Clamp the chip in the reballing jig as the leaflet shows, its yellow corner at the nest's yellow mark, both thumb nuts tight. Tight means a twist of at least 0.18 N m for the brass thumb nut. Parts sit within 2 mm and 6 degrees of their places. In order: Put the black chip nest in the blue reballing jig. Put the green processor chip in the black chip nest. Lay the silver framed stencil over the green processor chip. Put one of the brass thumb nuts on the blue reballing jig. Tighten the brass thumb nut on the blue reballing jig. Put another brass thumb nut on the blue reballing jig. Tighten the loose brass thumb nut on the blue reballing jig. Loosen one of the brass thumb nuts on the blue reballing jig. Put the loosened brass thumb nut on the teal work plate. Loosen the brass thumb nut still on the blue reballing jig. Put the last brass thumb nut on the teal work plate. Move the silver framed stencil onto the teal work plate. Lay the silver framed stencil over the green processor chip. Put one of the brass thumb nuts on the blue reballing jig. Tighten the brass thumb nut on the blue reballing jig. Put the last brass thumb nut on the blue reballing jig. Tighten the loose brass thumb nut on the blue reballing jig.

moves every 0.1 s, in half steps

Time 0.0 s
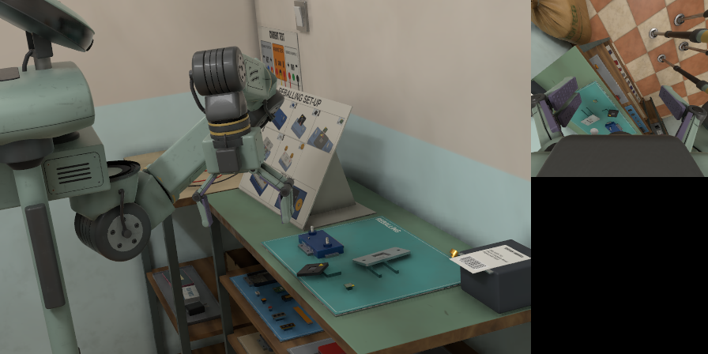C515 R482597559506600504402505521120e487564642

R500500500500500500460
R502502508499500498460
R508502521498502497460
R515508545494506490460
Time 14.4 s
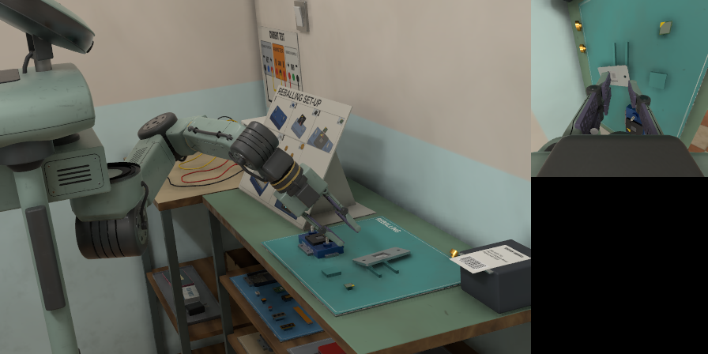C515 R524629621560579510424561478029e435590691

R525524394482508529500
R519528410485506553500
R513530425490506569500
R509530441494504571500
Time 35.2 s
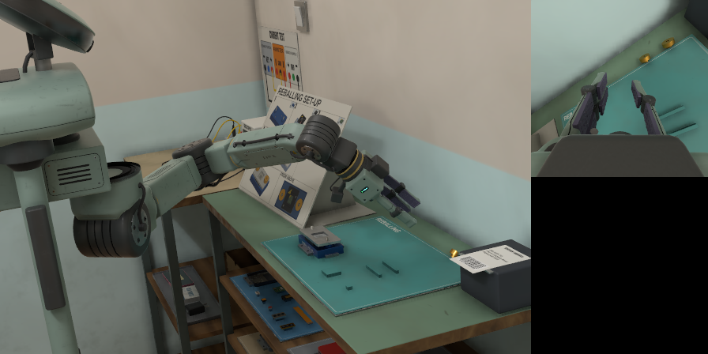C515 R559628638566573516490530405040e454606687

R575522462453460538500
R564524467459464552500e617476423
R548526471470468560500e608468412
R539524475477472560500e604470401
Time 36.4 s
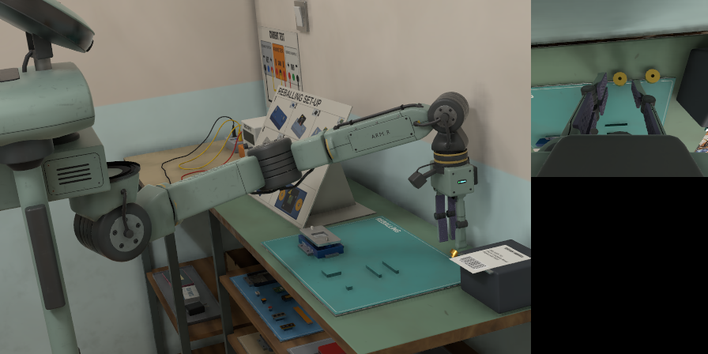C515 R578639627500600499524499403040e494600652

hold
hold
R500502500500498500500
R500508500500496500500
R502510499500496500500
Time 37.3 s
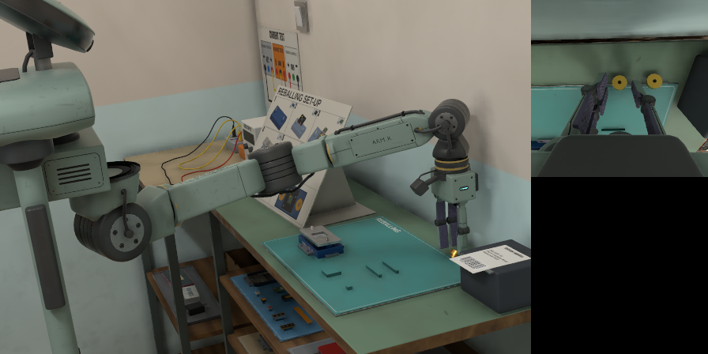C515 R578642627500600500529500404040e494602653

R500510500
R500510500
R500510500
R500510500
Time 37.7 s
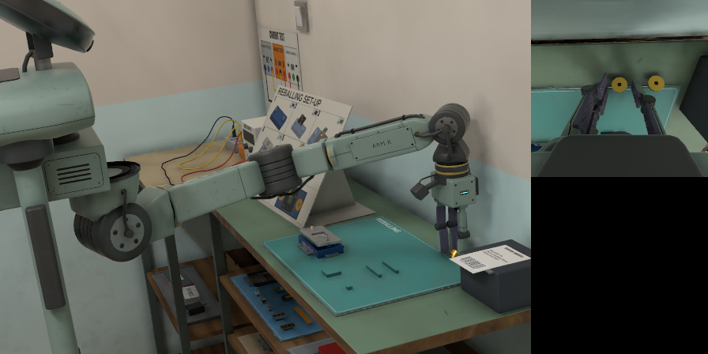C515 R578644627500600500529500404040e494603653

R500508500
hold
R500502500
R500500500500498500481
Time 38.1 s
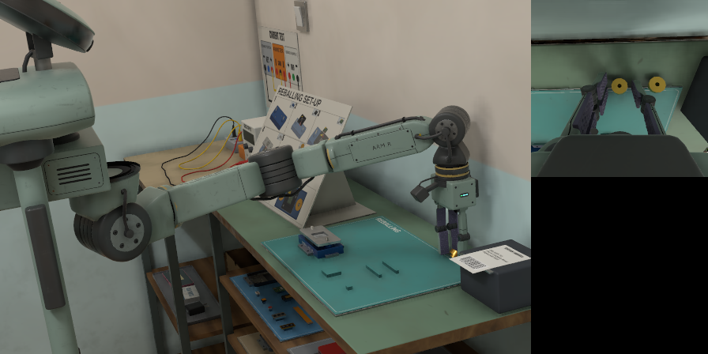C515 R578645627500600500529500404040e494604653

hold
hold
R500500500
hold
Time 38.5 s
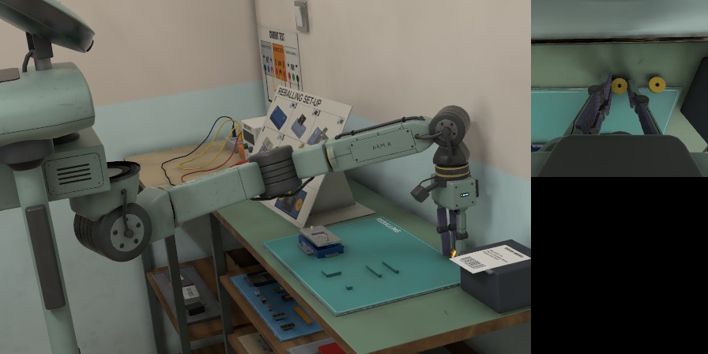C515 R578645627500600500529500404025e494604653

hold
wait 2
R500490500
R500480500
R500466500
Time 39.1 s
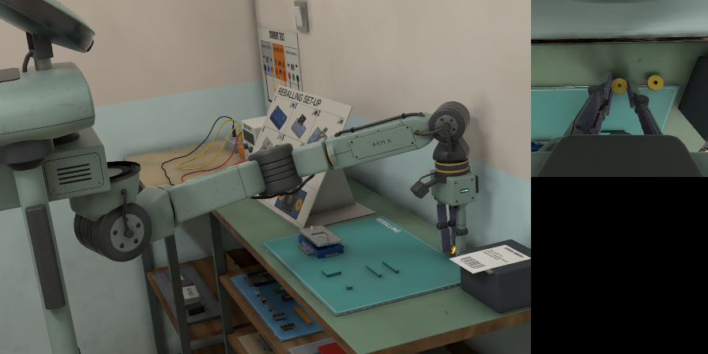C515 R578642627500600500529500404025e494603653

R496460500502500499500e497472499
R480462505504500491500
R459470510507500480500
R439484518509500469500
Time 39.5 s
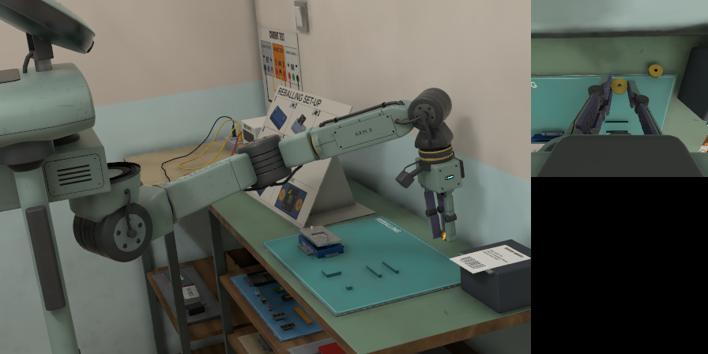C515 R572635629511599504529501404025e488600660

R427498518510500466500
R435514516508500470500
R454524509504502479500e440524552
R477528504501500490500
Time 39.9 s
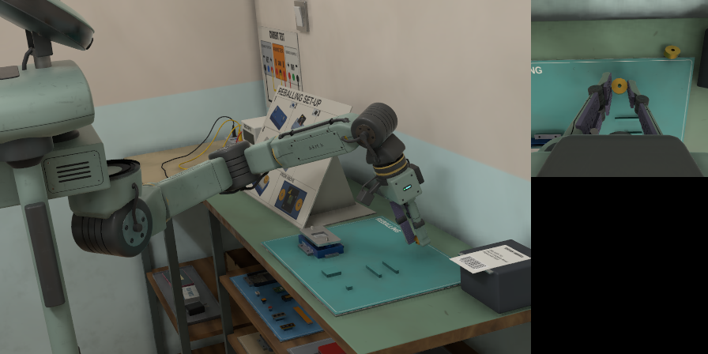C515 R561638631530595509529500404025e472605676

R491524501501500497500
R497522499
R500512500
R500506500
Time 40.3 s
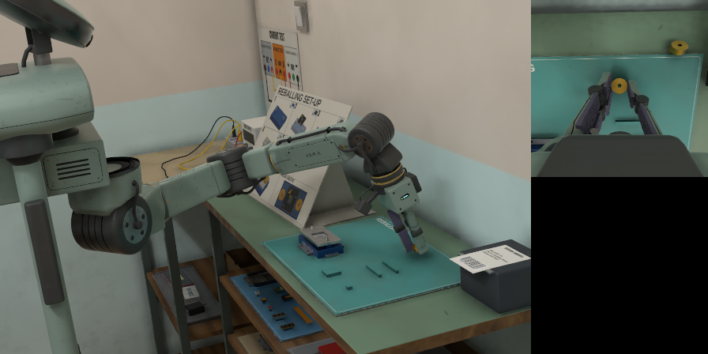C515 R560642631531595509529500404025e470608678

hold
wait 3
R497500499
R496502500
R498504501
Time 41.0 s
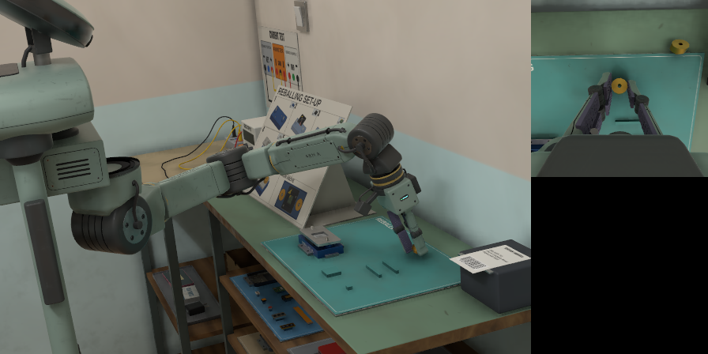C515 R559642631531595509529500404025e470608678

R503506501
R503508501
R503506501500500500515
hold
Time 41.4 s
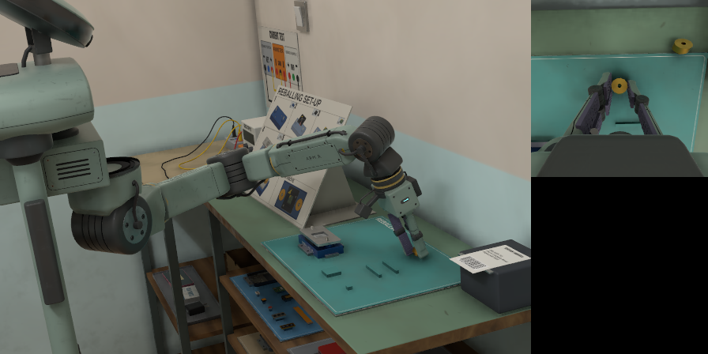C515 R560644632531595509529500404025e470609678

R500500500
hold
hold
hold
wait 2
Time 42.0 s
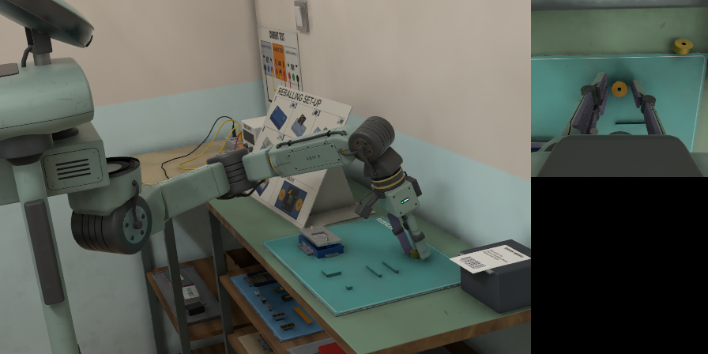C515 R560644632531595509529500404040e470609678

R500498500497500511500
R500498500494500522500
R500498500491500528500
R498502501491500531500
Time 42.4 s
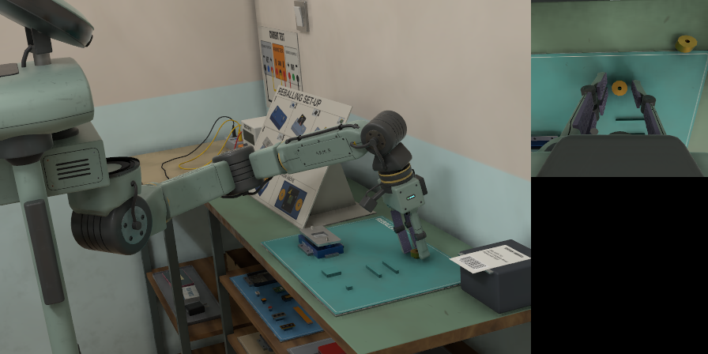C515 R560644632521598507529500404040e475607674

R497504499491500531500
R499504498492500526500
R500502500497500514500
Re499462498
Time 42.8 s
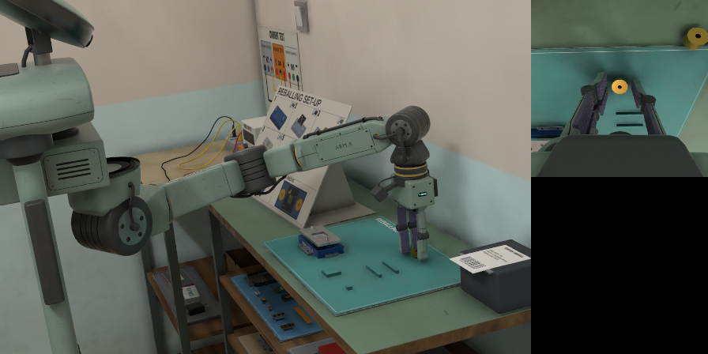C515 R559644632500600500529500404040e480606669

R500500500
R500498500500500500500
hold
R500502500500500500481
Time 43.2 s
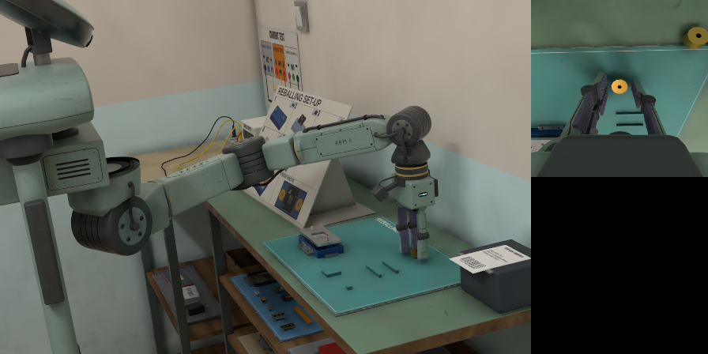C515 R559644632500600500529500404040e480602670

R500500500
hold
hold
hold
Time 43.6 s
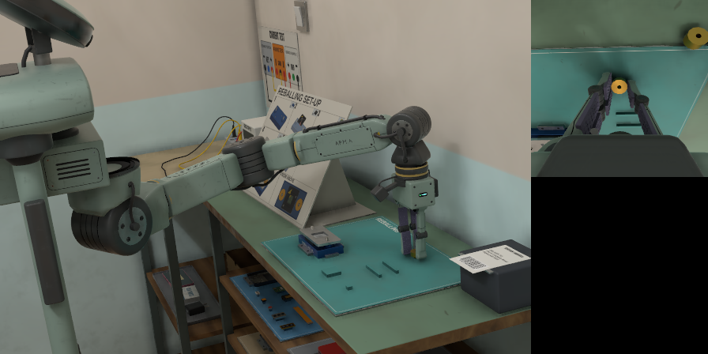C515 R559644631500600500529500404025e480602670

hold
hold
R500500500500500500496
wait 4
R500498500
R500494500e500490500
R500486500e497476499
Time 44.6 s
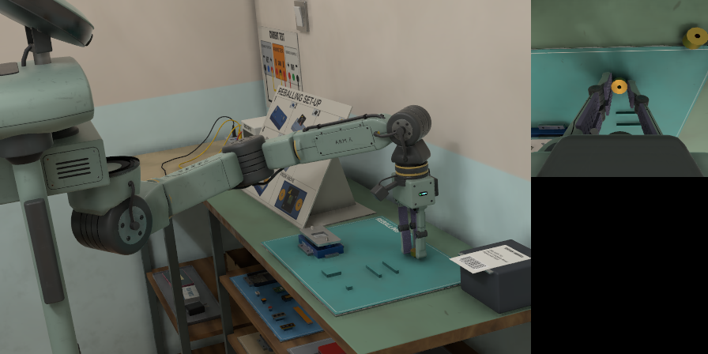C515 R559643631500600500529500404024e480601670

R500478500e499468498
R498470504500496500500e497472499
R484468512500480500500e486476511
R466474525500462500500e468482524
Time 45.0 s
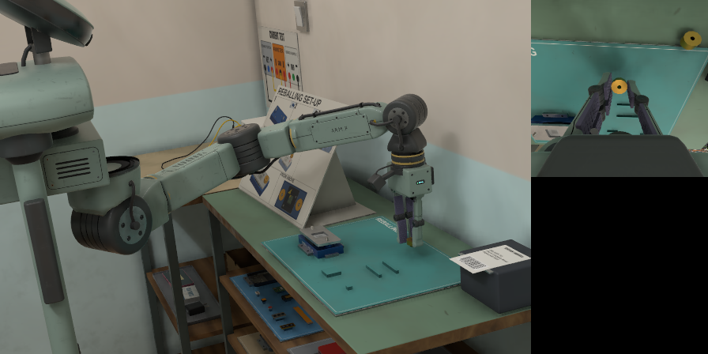C515 R558638633500600501535501406024e478595670

R450476537500442500500e445464537
R437480547498426501500e431460544
R430482551498416501500e426468544
R428486552498416501500e422480542
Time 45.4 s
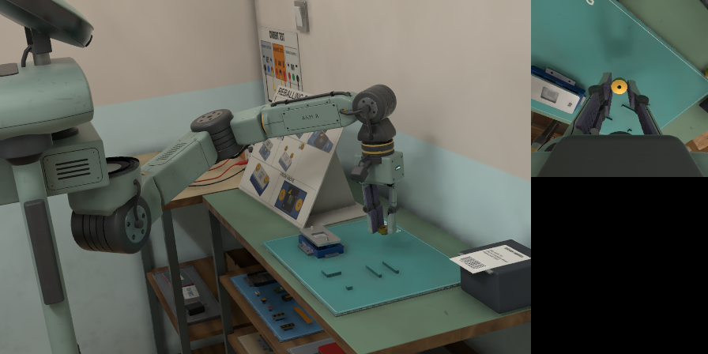C515 R545634642501600500577500436024e464588679

R429488554498416501500e424482536
R428490552498416501500e422484533
R428492552501414502500e421486528
R428494552501414502500e418482523
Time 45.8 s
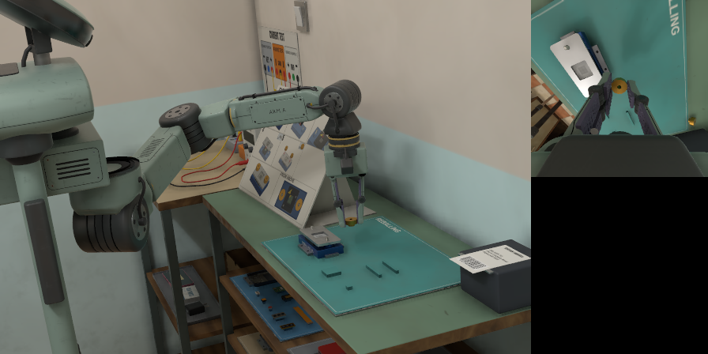C515 R528632654501600500600499501024e447585687

R429496554498416501500e418484519
R431498553498418501500e416486515
R439502543498430501500e431488509
R450506534501442502500
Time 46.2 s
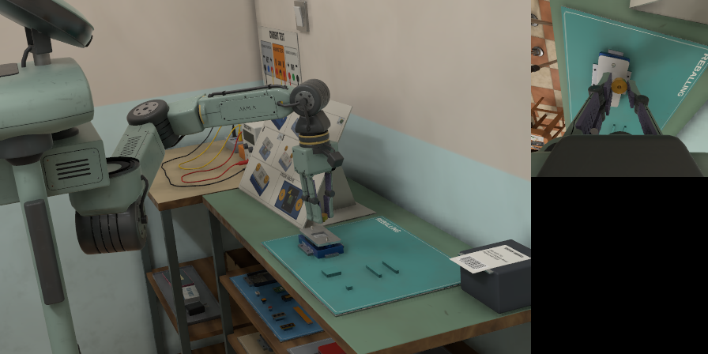C515 R514632665501600500583500555024e429582690

R468508524501462502500
R483508515500478500500
R492506507500490500500
hold
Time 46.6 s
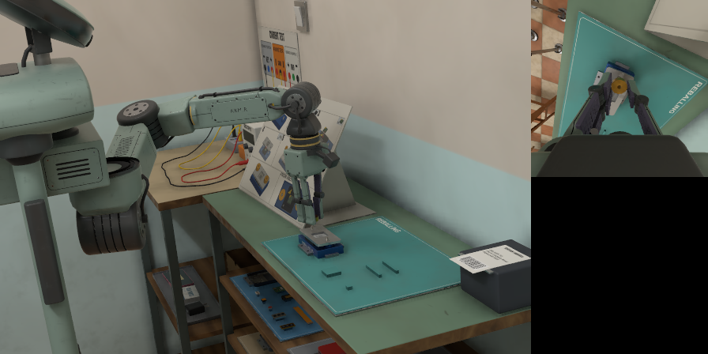C515 R511633668500600500574500567024e424581691

hold
hold
R500500500
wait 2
R498502501
R497506502
R496508505
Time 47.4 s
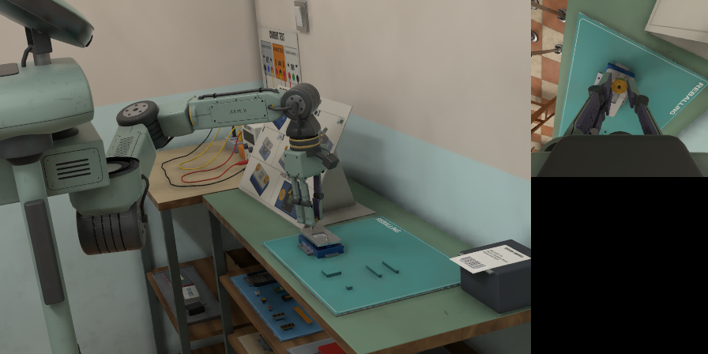C515 R510634668500600500575500567024e423582691

R496508505
R498510501
R500510500
R500510500
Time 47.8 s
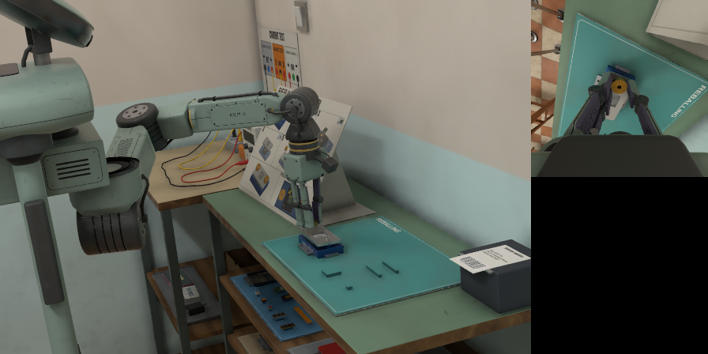C515 R510636668500600500575500567024e423583691

hold
R500500500
hold
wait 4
R500500500500550500500
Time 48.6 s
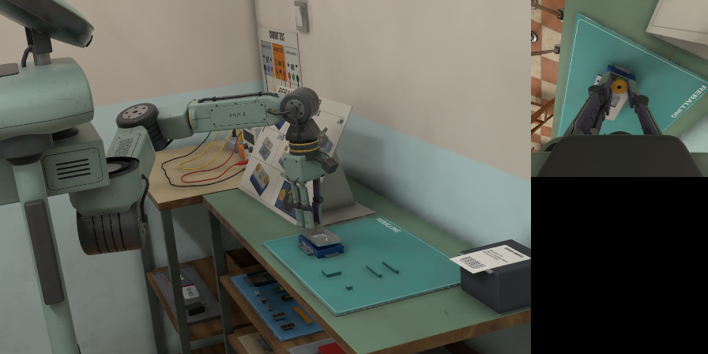C515 R510636668500600500577500563024e423583691

R500500500500598500500e506526506
R500500500501616502500
R500500500500620500500e508528505
R500500500500622500500
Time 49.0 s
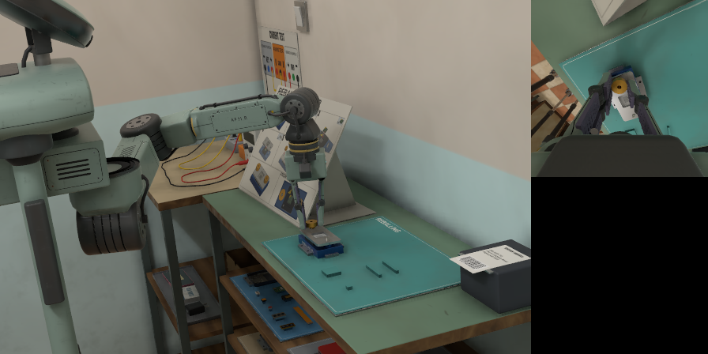C515 R510636668500600500598500482024e424589693

R500500500500622500500e503506501
R500500500500622500500e499490498
R500500500500622500500
R500500500500622500500e504502500
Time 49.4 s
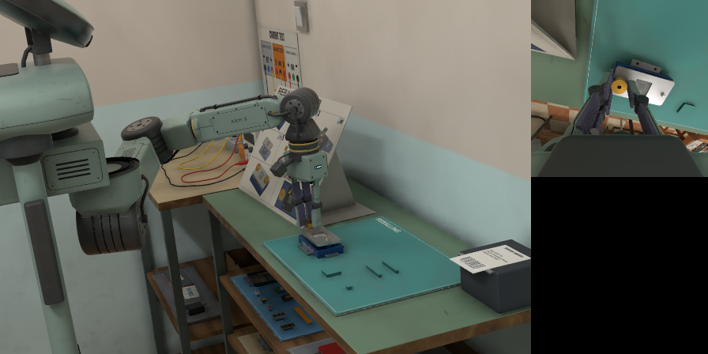C515 R510636668500600500556500417024e424591693

R500500500500620500500e501486497
R500500500500620500500e502496499
R500500500500620500500e504516502
R500500500500620500500e497494499
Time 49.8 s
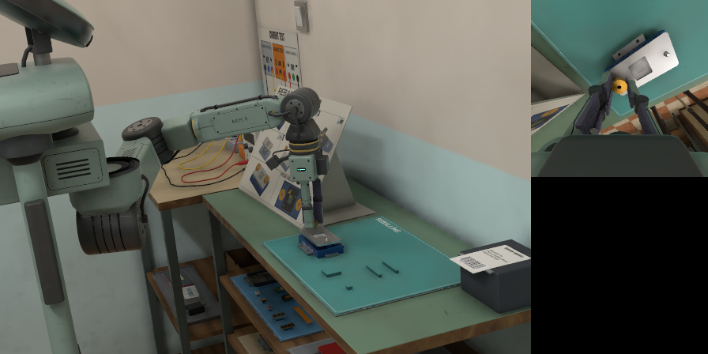C515 R510636668500600500461500408024e425591693

R500500500500622500500e497492499
R500500500500622500500e501508502
R500500500500622500500e497496499
R500500500500620500500e499492498
